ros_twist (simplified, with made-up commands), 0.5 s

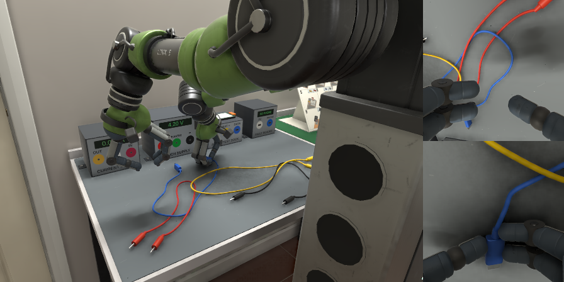R 398 -6 3, 2 -5 -100, -43 90 -5, 10, tips 0 -13 128, 12 13 130, -12 14 130. L 260 230 112, 0 -32 -95, 27 91 -31, 26, tips 0 22 129, 12 -21 131, -12 -21 131. Base. Camera -267 402 392, 78 -49 -38, -53 -85 1

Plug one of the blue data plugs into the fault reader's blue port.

right_twist: {linear: {x: 0.010, y: -0.142, z: 0.104}, angular: {x: 0.14, y: 0.03, z: -0.13}}
right_gripper: {position: 0.000}
right_thumb: {thumb_x: 0.000, thumb_y: 0.000, thumb_z: 0.000}
right_index: {index_x: 0.000, index_y: 0.000, index_z: 0.000}
right_middle: {middle_x: 0.000, middle_y: 0.000, middle_z: 0.000}
left_twist: {linear: {x: 0.000, y: 0.000, z: 0.000}, angular: {x: 0.00, y: 0.00, z: 0.00}}
left_gripper: {position: 0.027}
left_thumb: {thumb_x: 0.000, thumb_y: 0.000, thumb_z: 0.000}
left_index: {index_x: 0.000, index_y: 0.000, index_z: 0.000}
left_middle: {middle_x: 0.000, middle_y: 0.000, middle_z: 0.000}
cmd_vel: {linear: {x: 0.000, y: 0.000}, angular: {z: 0.000}}
